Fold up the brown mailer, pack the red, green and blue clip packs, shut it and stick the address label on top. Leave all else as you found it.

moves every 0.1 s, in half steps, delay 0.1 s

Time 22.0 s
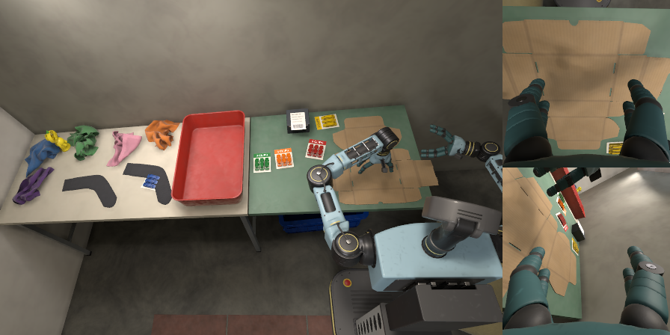C558 R653802449408506539509408537112t519434631i519566631m481566631r481434631e707792347 L593811426500600500400500502112t519566631i519434631m481434631r481566631e527762385

L498542494
L498582494
L498616494
L498626494
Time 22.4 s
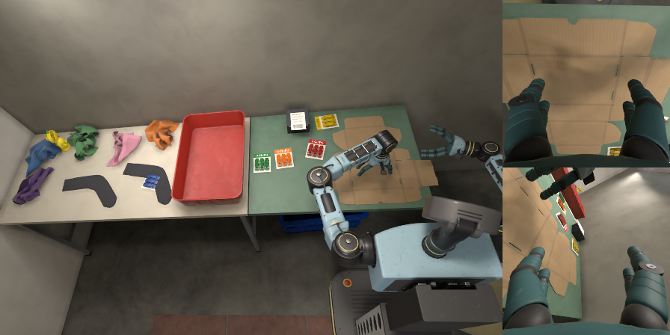C558 R653802449408506539509408537112t519434631i519566631m481566631r481434631e707792347 L594821426500600500400500502112t519566631i519434631m481434631r481566631e527766385

L498618494
L498604494
L498586494
L498572494
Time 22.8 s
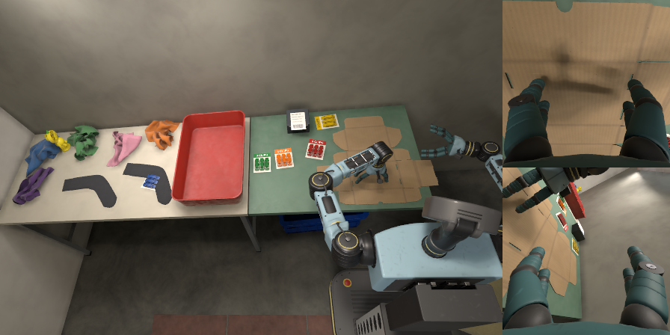C558 R653802449408506539509408537112t519434631i519566631m481566631r481434631e707792347 L594838426500600500400500502112t519566631i519434631m481434631r481566631e528774383

L496548495
hold
hold
L497518497498500501500
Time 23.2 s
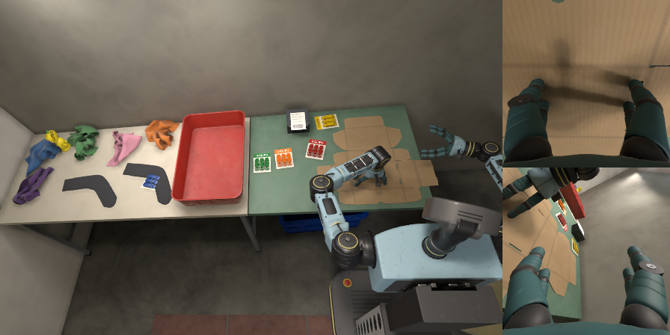C558 R653802448408506539509408537112t519434631i519566631m481566631r481434631e706792347 L594842426500600501400500502112t519567631i519433631m481434631r481567631e528776383

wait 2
Lt500499501r500498501
Lt500498501
Li500501501
R500502500
L498518494m500501501
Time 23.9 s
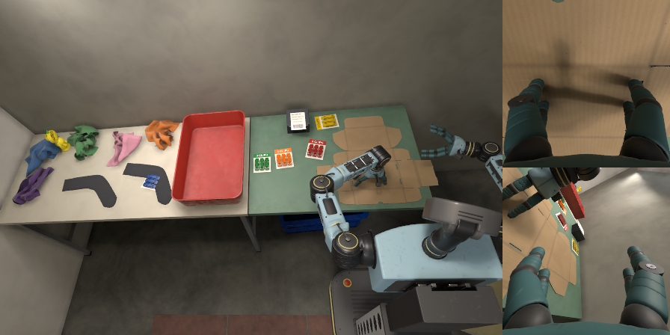C558 R653802448408506539509408537112t519434631i519566631m481566631r481434631e706792347 L594842426500600500400500503112t519566631i519433631m481433631r481567631e529776383

Le519500503
Lr500498501
hold
Li500502500m500502500
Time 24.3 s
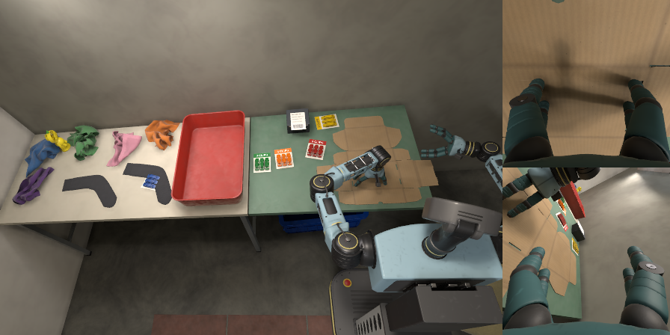C558 R653802449408506539509408537112t519434631i519566631m481566631r481434631e706792348 L594842426500600500400500502112t519567631i519433631m481433631r481567631e528775383

R499502498
R499518498 L497520482t500498501
R499544498 L497518456r500497501
R498570496 L495518431t500497501
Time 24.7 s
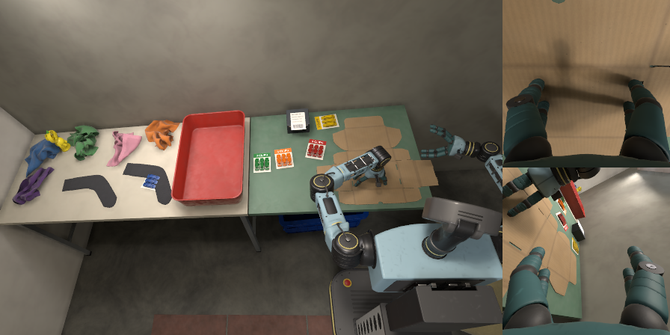C558 R653805449408506539509408537112t519434631i519566631m481566631r481434631e705793348 L594842424500600501400500502112t518567631i519433630m481433630r481567631e528775383

R498586494 L495518411i500502501m500502501
R497576493 L494518403
R497550493 L494518403i500503502r500497501
L494518403m500503502
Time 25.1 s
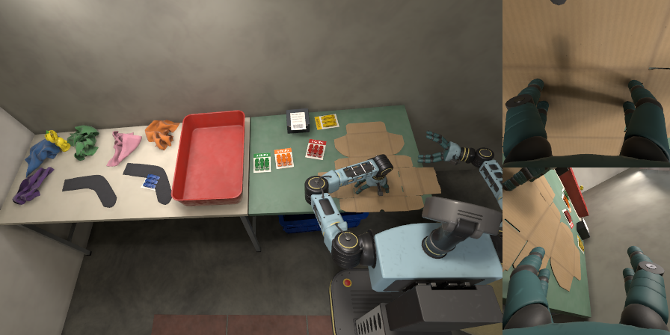C558 R653816449408506539510408537112t519434631i519566631m481566631r481434631e701797349 L593842412500600501400500502112t518567631i519433630m481433630r481566631e522777381

L494518403t502497501r500497501
L496518402i500504502
L496518402t502497501m500504502e485512491
L495518415i500505502
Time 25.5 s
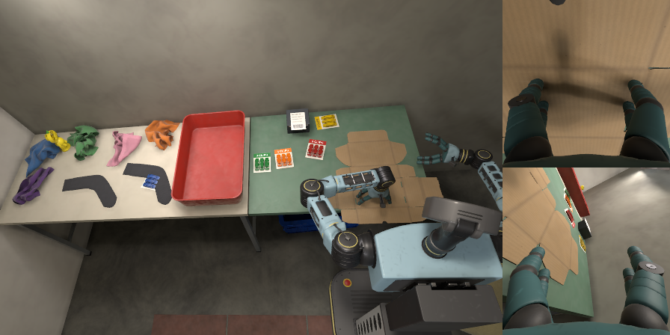C558 R653817449408506539509408537112t519434631i519566631m481566631r481434631e701798349 L593842397500600501400500502112t518566631i519432631m481433631r481566631e518778380

L495518441
Lm500505502r500497502
Li500506502
Lt501496502
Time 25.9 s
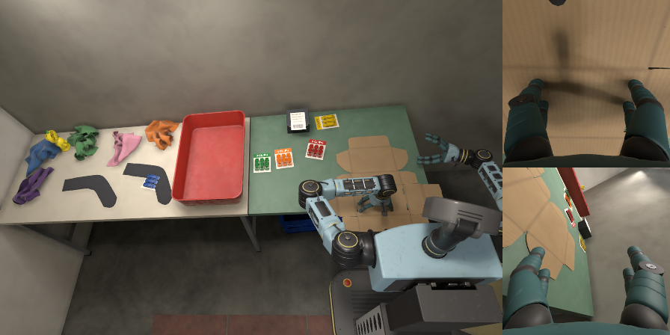C558 R653817449408506539509408537112t519434631i519566631m481566631r481434631e701798349 L593842393500600501400500502112t519566631i519433631m481433631r481566631e517779379

hold
Li500506502
Lm500506501r500496501
hold
Li500507502
Lm500506502
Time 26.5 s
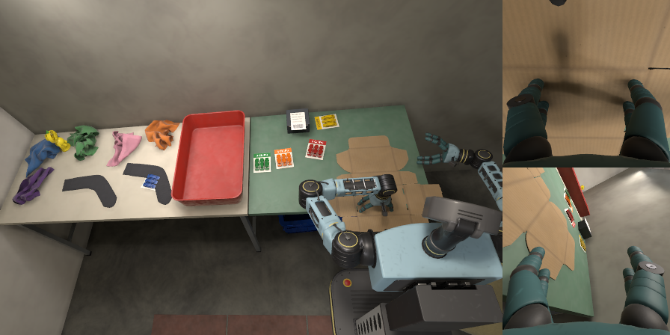C558 R653817449408506539509408537112t519434631i519566631m481566631r481434631e701798349 L593842392500600501400500502112t518566631i519433631m481433630r481566631e517779379

Li500507503
L495518489
Li500508503m500506503
Li500508503m500507503
hold
Lm500507503
R498504494 L495518489500500500500i500508503
R491530493 L495518487508500499500t502495501
R484554492 L496518486519500499500i500509503
R484552492 L496518484528500499500m500507503
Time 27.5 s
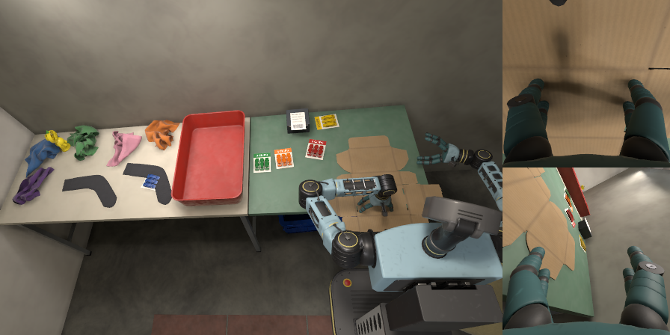C558 R653819449408506539509408537112t519434631i519566631m481566631r481434631e699799349 L593842392500600503400500502112t519567631i519433631m481434631r481566631e517779379

R489532494 L496518484534500499500i500509504
L495520487535500501500r500495502
R491504495 L495520487534500499500t501495503
R458502498499494498500 L496520491524500501500t501495503m500507502
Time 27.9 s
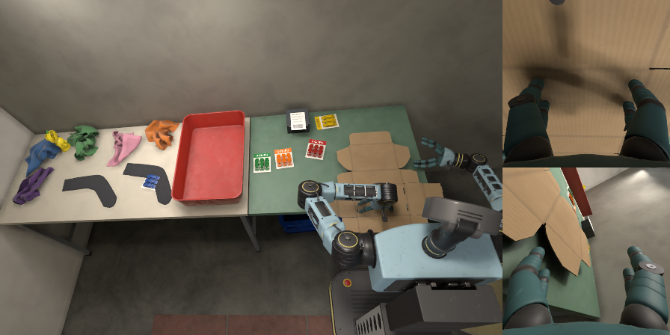C558 R651824448408506539510408537112t519434631i519566631m481566631r481434631e697800350 L593841392501598521400500503112t519566630i519433631m481434631r481566631e516779379

R420500501500486500500e452492552 Li500510503
R393500503500482500500 Lm500507502
R390498502502480499500 Lt502494502
R413494495507482497500
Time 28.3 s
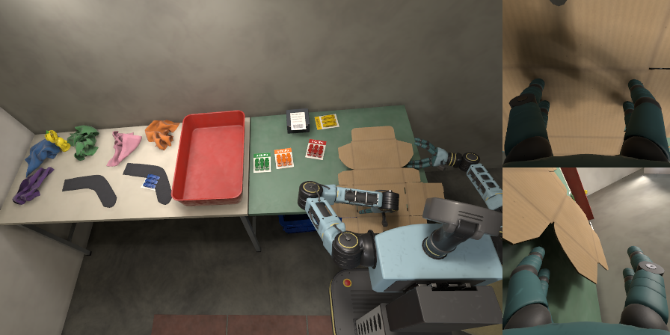C558 R637825449405506531507407537112t519434631i519566631m481566631r481434631e692801355 L593841391501596529400500503112t519567631i519433631m481434631r481566631e517779379

R443486487515482494500
R467478479523482493500 Lt501494502
R480472474529480492500 L495520498498500501500i500510503
R487472473529484492500 L495520498489500500500
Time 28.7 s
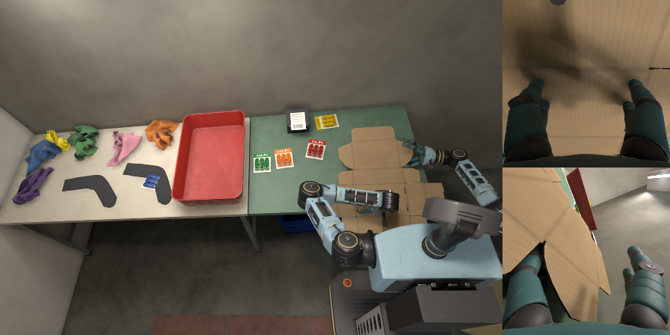C558 R630822447403506523501405530112t519434631i519566631m481566631r481434631e689800357 L593841391501596529400500503112t519567631i519433631m481434631r481566631e517779379

R491476473526486494500 L496520500478500500500t501494502
R494480476522490495500 L496520502468500500500t501494502i500510504
R494482476521490498500 L496520502463500500500
R494482476521492498500 L496520502461500501500
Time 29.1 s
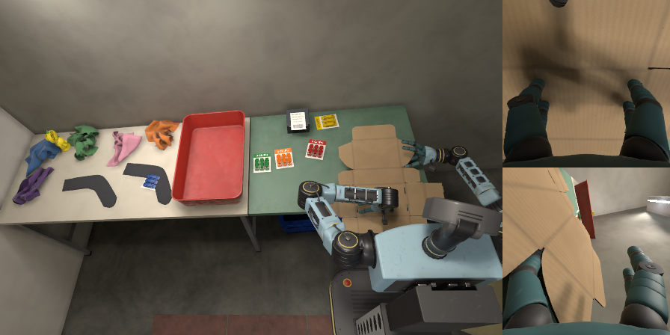C558 R629819444402507517495401516112t518433631i519566631m481566631r481434631e691800357 L593841391501598519400500503112t519565631i519435631m481433631r481567631e516779379

R494482476521492498500t500502501 L496522500463498500500
R494482474523492497500 L496522500472498501500t500498501
R493482468524492496500t501504502 Lt500502500i500503501
R493480457531490496500e506494500 Lt499504499i500501500r500493503
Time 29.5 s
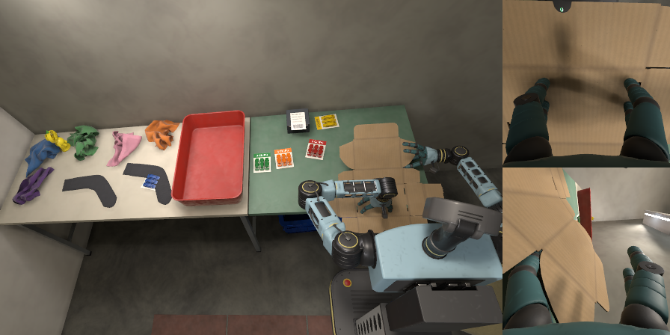C558 R628816440401507513494400503112t518431630i519566631m481566631r481434631e693800355 L593841392500600503400500503104t520561633i519441634m481434631r481567630e517779379

R495480446540490496500t501506502 Lt499504498i500499499
R493480438544488497500 Li500498498
R494482433547488498500t501505502 Lt499502499i500497498r500492503
R495484431547490498500 Li500496498
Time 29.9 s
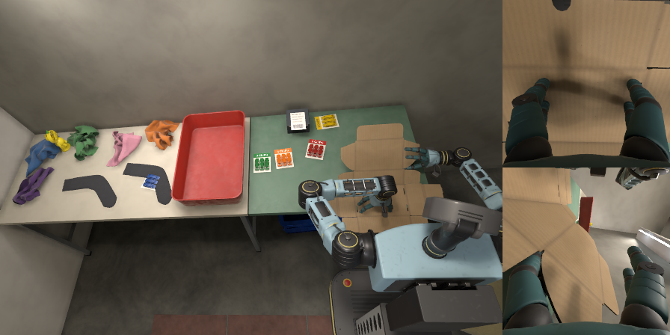C558 R628813433401507509492402480112t518434631i519566631m481566631r481434631e697801349 L593841392500600502400500503109t519565631i519440633m481434631r481567631e517779379

R494490429549490497500 Lt500502499i500495498
R496496428549492499500 Li500494499
R497502425548492500500e511510469 Li500494499r500492503
R497508421546492500500e512510462 Lt500501500i500493499
